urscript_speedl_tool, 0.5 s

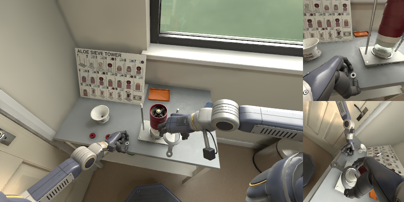R 88 517 230, 1 99 11, -97 -2 23, 73, tips 16 4 124, 24 91 125, 7 92 125, -10 43 56, -22 42 51. L -121 685 258, 58 82 0, 1 0 -100, 16, tips 18 -25 107, 18 -68 108, 7 -44 65, -10 -42 57, -22 -41 52. Base. Head -5 52. Camera 684, 0 78 62, 100 0 0

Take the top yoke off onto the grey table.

speedl(in_tool([-0.006, 0.001, -0.044, -0.02, 0.15, 0.01]), a=5) # right
rq_move(101) # right
set_thumb([0.000, 0.000, 0.000]) # right
set_index([0.000, 0.000, 0.000]) # right
set_middle([0.000, 0.000, 0.000]) # right
set_ring([0.000, 0.000, 0.000]) # right
set_little([0.000, 0.000, 0.000]) # right
speedl(in_tool([0.024, 0.000, -0.035, 0.00, 0.00, 0.00]), a=5) # left
rq_move(204) # left
set_thumb([-0.001, -0.001, 0.002]) # left
set_index([0.000, 0.000, 0.000]) # left
set_middle([0.000, 0.000, 0.011]) # left
set_ring([0.000, 0.004, 0.008]) # left
set_little([0.002, 0.005, 0.009]) # left
set_base([0.000, 0.000, 0.000])
set_head([0.00, 0.00])
